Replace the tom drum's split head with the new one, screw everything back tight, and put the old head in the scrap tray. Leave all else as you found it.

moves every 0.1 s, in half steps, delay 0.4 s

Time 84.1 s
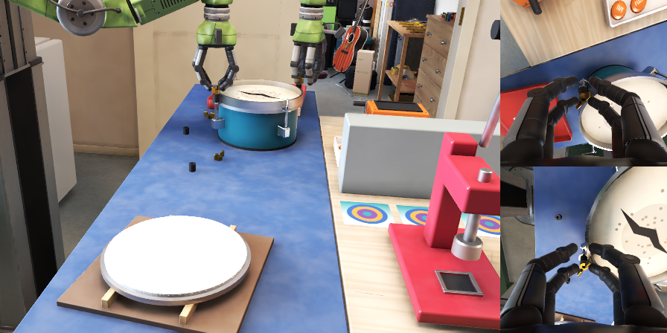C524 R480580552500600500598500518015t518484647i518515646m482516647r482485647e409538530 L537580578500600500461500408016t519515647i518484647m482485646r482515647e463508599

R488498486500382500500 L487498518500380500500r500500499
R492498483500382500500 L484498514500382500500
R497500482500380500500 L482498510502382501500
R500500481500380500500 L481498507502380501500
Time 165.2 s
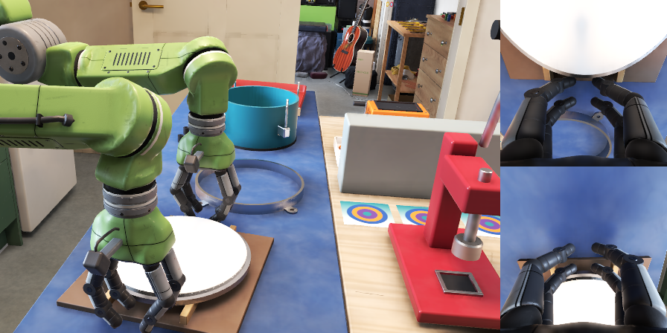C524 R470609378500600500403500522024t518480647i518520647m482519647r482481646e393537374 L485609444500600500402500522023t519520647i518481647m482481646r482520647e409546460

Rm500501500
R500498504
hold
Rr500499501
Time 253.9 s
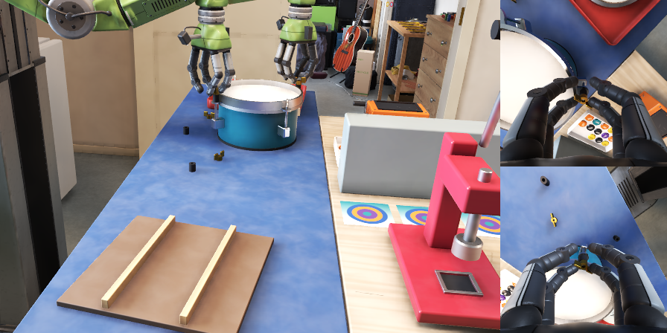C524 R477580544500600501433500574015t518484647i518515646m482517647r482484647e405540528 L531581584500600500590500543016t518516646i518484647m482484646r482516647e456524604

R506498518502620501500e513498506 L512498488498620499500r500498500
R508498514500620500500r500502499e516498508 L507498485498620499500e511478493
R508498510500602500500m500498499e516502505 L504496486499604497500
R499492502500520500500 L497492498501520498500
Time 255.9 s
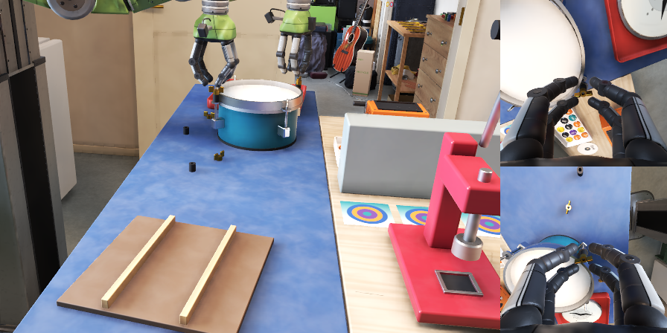C524 R480575543500600500401500511015t518484647i518515646m482516646r482484646e406529528 L529575582500600500540500592016t518516646i518484647m482485647r482515646e455526603

R499532502499482497500 L498532499498482499500
R490524497499546497500 L495522509498544499500
R485508493500594500500 L491508515500594500500
R481500493500616500500 L494500517501616498500
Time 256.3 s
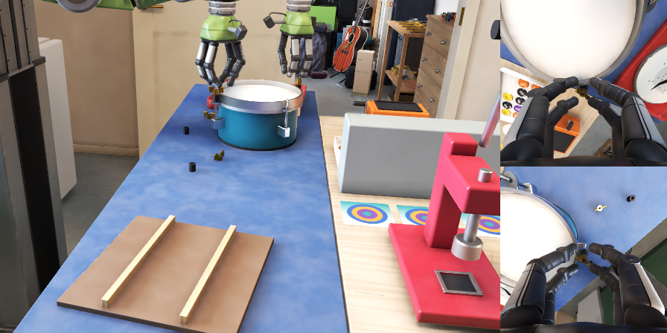C524 R484576544499600500427500432015t518484647i518515646m482516646r482484646e409526528 L529576578500600500456500590016t518516646i518484647m482485647r482515646e456526601

R479500496500616500500 L499500518500616500500
R483500501500594500500m500499500 L500500516500594500500
R489500503500568500500 L500500512500568500500
R493500503500538500500 L500500507500538500500
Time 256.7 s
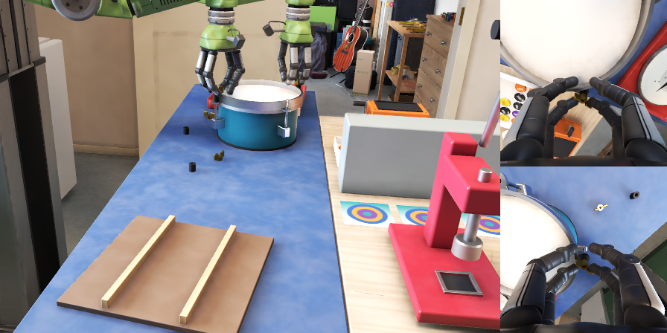C524 R483580543500600500413500451015t518484647i518515646m482516646r482484646e408530528 L528581579500600500478500598016t518516646i518484647m482484647r482516647e455527602

Rr500501500
R497500501 L497500501500502500500m500500499
Rr500502500
hold
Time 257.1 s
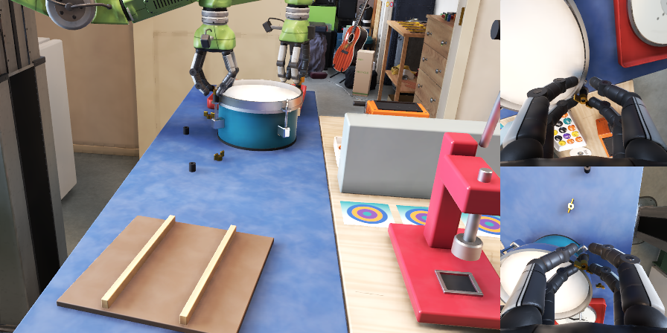C524 R480580542501600500402501519015t518484647i518515646m482516647r482483647e405535528 L529581582500600500547500589016t518516646i518484647m482484647r482516647e455527603

Rm500498500
Lm500501500
hold
R497500501500504500500 L497498501500504500500
R496500502500518500500 L498498503500516500500r500498499
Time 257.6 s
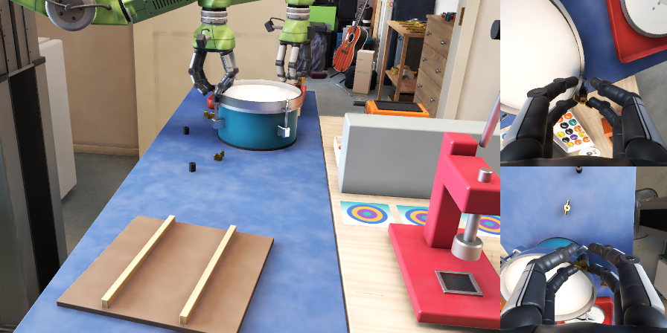C524 R480580543500600500403500525015t518484647i518515646m482516647r482484647e405535528 L529581582500600500551500586016t518516646i518484647m482484646r482516647e455526604

R493500503500532500500r500503499 L500498504500532500500m500501500
R493500503500538500500 L501500505500540500500
R492500505499540502500 L501498505500540500500r500498500
R492500505499540502500 L501498505500540500500
R492500505500540500500 L501500505500540500500
R494500506500540500500 L502498504500540500500m500501500
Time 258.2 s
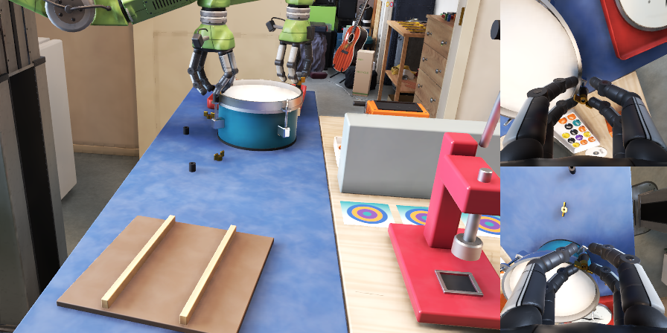C524 R479580543500600500407500536015t518484647i518515646m482516647r482484647e405536528 L529581583500600500561500579016t518516646i518484647m482484646r482516646e455526604

R494500506500540500500m500497499 L502498504500538500500
R495500504500540500500 L502500504500538500500r500497499
R494500506500540500500 L502500504500540500500
R494500506500540500500r500504499 L503500502500540500500m500502500r500496499
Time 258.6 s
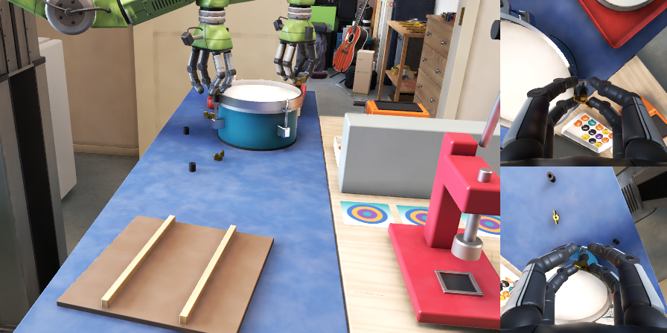C524 R478580543500600500421500562015t518484647i518515646m482516647r482484647e405537528 L530581584500600500582500557016t518516646i518484647m482484646r482517647e456525604

R497500505500540500500 L503500502500540500500
R497500505500540500500 L502498501501540498500
R497500505500540500500 L502498501501540498500
R496500507500540500500m500496499e503496502 L503500502500540500500r500495499e503496499
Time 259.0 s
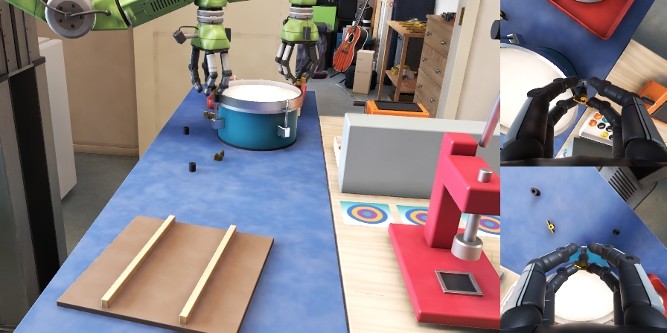C524 R477580544500600500443500582015t518484647i518515646m482516647r482483647e404539528 L531581584500600500595500532016t518516646i518484647m482484647r482517647e457523604

R496500507500540500500e502494501 L504500500500540500500
R499500506500540500500 L503500499500540500500
R499500506500540500500m500495499r500505499 L503500499500540500500r500494498
R499500506500536500500e503496502 L503500499500538500500m500502499e505494499
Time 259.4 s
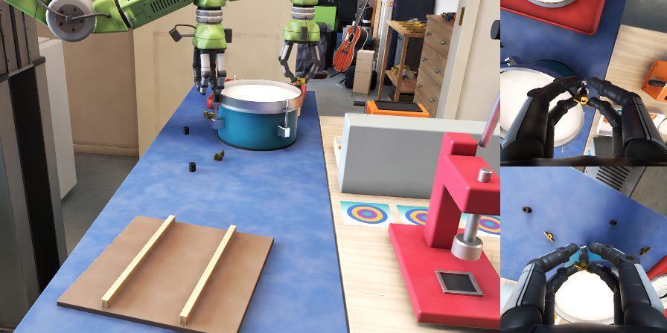C524 R476580545500600500469500595015t518484647i518515646m482517647r482484647e405541528 L532581584500600500600500503016t518516646i518484647m482484647r482517647e457522604

R499500506502532501500 L501500498500534500500
R498500503502532501500r500506498 L501500498500532500500
R498500503500532500500m500495498 L501500498500530500500m500503499r500493498
R498500503500524500500e503506502 L498498499500524500500e504484498
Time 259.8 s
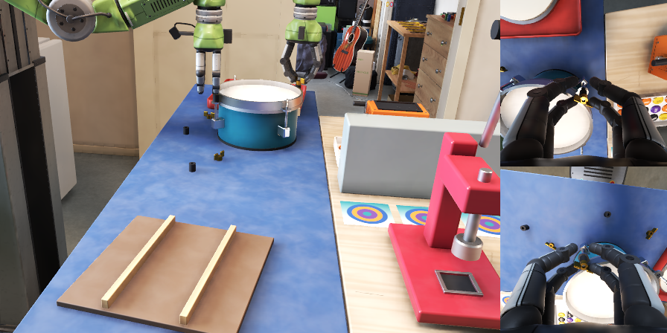C524 R476580547500600500497500600015t518484647i518515646m482517647r482483647e405541529 L534581584500600500597500475016t518516646i518484647m482484647r482517647e459520604

R499500502500516500500m500494498r500506498 L497498501500516500500
R499500502500512500500 L497500501501514498500
R499500502500512500500 L497500501501512498500r500492497
R499500502500514500500m500493498r500507498 L497500501500512500500
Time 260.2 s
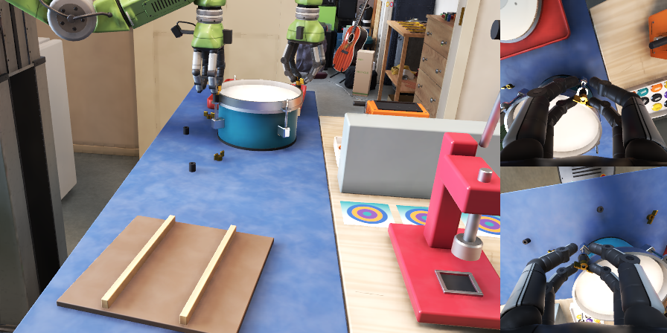C524 R476580548500600500520500598015t518484647i518515646m482517647r482483647e405541529 L535581584500600500589500454016t518516646i518484647m482483647r482517647e460519604

R499500502500514500500 L497500501500514500500m500504498
R499500502500512500500 L497500501500514500500
R499500502500512500500 L497500501500512500500r500491497
R499500502500514500500m500492498 L497498501500512500500
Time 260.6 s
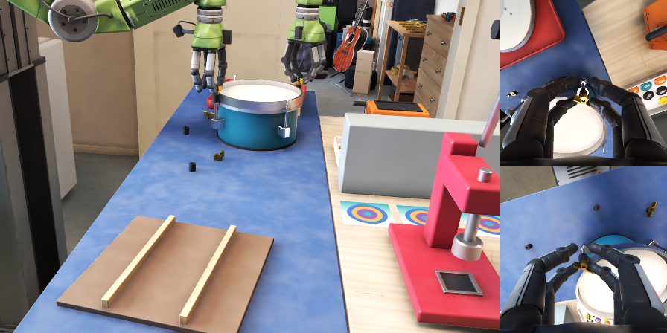C524 R476580548500600500528500596015t518484647i518515646m482517647r482483647e405541529 L535581584500600500584500446016t518516646i518484647m482483647r482517647e460518603

R499500502500514500500r500508498 L497498501500514500500m500505499
R499500502500512500500r500508497 L498498499500514500500
R499500502500512500500m500492497 L498498499500514500500r500490497
R499500502500514500500 L497498501500514500500
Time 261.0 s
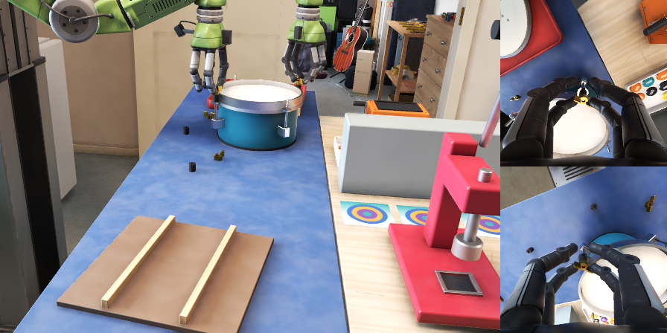C524 R477580549500600500535500594015t518484647i518515646m482517647r482483647e405541529 L536581583500600500580500440016t518516646i518484647m482483646r482517647e460517603

R499500502500514500500r500509497 L497498501500514500500
R499500502500514500500m500491497 L497500501500514500500
R497498501500500500500 L497498501500500500500r500489496
Rr500510497 Lm500506498
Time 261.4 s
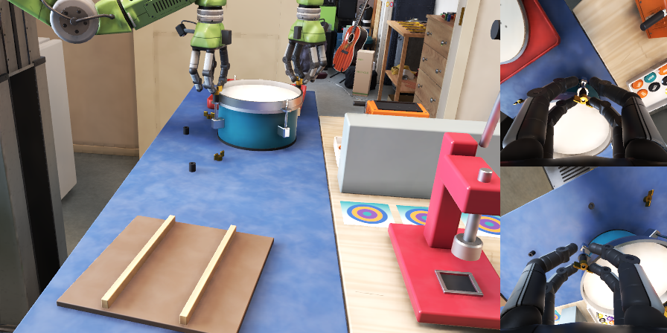C524 R477580549500600500542500591015t518484647i518515646m482517647r482483647e406542529 L536581583500600500575500434016t518516646i518484647m482483647r482517647e461516603

hold
hold
Rm500491497
Rr500510497 Lr500489496
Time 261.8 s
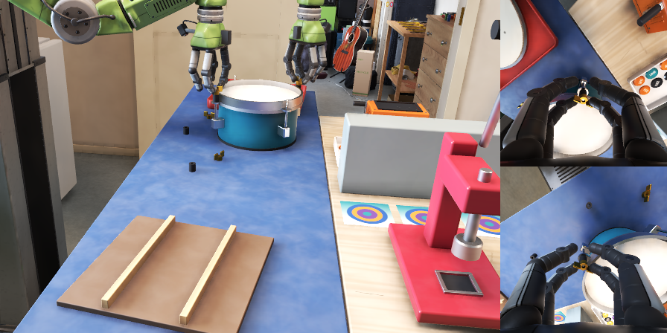C524 R477580549500600500545500589015t518484647i518515646m482516647r482483647e406542529 L536581583500600500573500431016t518516646i518484647m482483647r482517647e461516603

R499500502500512500500 Lm500507498
R500500504500524500500e505498503
R500500504500530500500e503492502 Lr500489497e503496499
R500500504500532500500m500490497r500511496
R501500503500534500500
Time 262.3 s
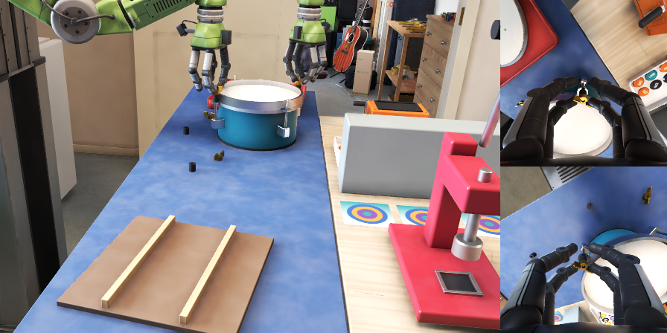C524 R477580549500600500545500589015t518484647i518515646m482516647r482483647e406542529 L536581583500600500573500432016t518516646i518484647m482483647r482516647e461516603

R502500504500534500500e506500501 Le503500499
R501500503500528500500r500512496 Lm500508497r500489496
R499500502500520500500
R497498501500500500500 L497498501500500500500
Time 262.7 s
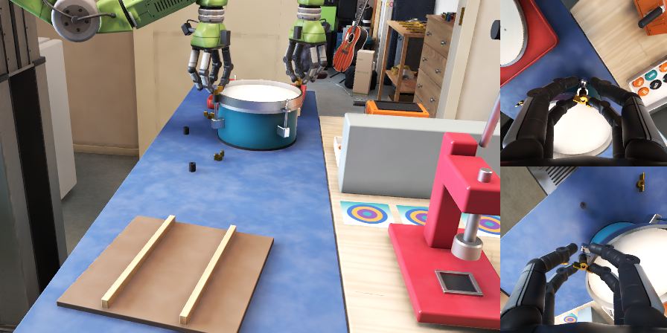C524 R477580550500600500561500579015t518484647i518515646m482517647r482483647e406541530 L536581583500600500573500432016t518516646i518484647m482483647r482516647e461516603

hold
Rr500513496
hold
Rm500490496r500513495 Lm500509497
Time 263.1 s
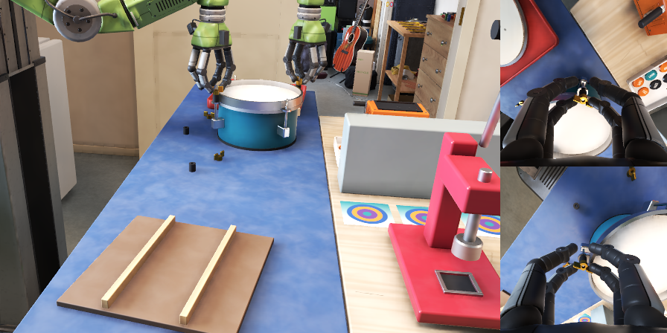C524 R478580550500600500572500570015t518484647i518515646m482516647r482483647e407541530 L536581583500600500574500432016t518516646i518484647m482483647r482516647e461516603

R500500500500502500500 Lr500489495
R498500499500488500500m500489496 L493498503500488500500
R495498497500470500500t500499500i500501500m500491496r500512495 L492498505500470500500t500502500i500499500m500508497r500490495
R494498494500456500500t500497500i500504500m500494497r500509496 L490498505500456500500t500503500i500497500m500505497r500493496
R494498494500448500500m500495497 L490496505500448500500m500504498
R494496494500454500500m500496498r500505497 L491494504500454500500m500502498r500497498
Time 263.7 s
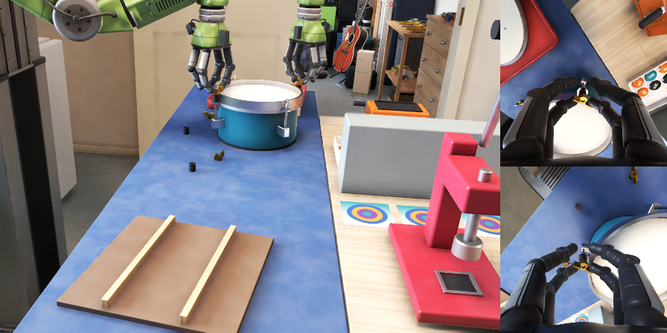C524 R478581550500600500570500572015t518484647i518515646m482516647r482483647e407541530 L536581583500600500574500433016t518516646i518484647m482483647r482516647e461516603

R496494495501464498500m500498499r500503498 L492492502500466500500m500500499r500498499
R497488498501480498500m500501500r500501499 L493486500500480500500m500499500r500501500
R496482500498492499500m500502501r500499501 L495474501500492500500m500495502r500502501
R495474492498486499500m500505502r500497501 L474468496500496500500m500495502r500504502
